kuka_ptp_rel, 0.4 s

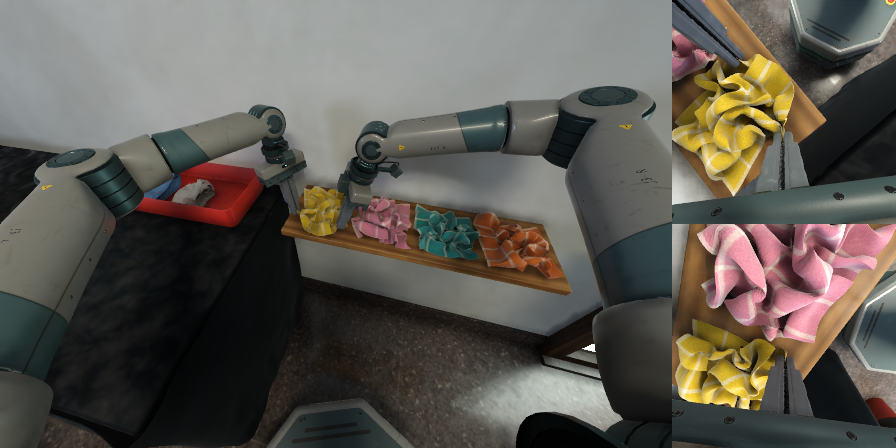R joints 99 31 -108 102 -83 61 -20, 616 -72 25, 5 25 -97, -100 4 -4, 3. L joints 86 19 -88 72 96 -87 -90, 690 61 25, -11 -14 -98, -61 79 -5, 3. Torso joints 547. Base. Head -6 46. Camera 138 -9 523, 69 -7 -72, -10 -100 0

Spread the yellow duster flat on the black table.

R: PTP_REL {A1 3.86, A2 -0.14, A3 2.05, A4 -1.35, A5 4.68, A6 3.67, A7 -1.64}
R: GRIP(0.0)
L: PTP_REL {A1 3.94, A2 2.86, A3 0.85, A4 4.93, A5 2.02, A6 0.22, A7 10.51}
L: GRIP(0.0)
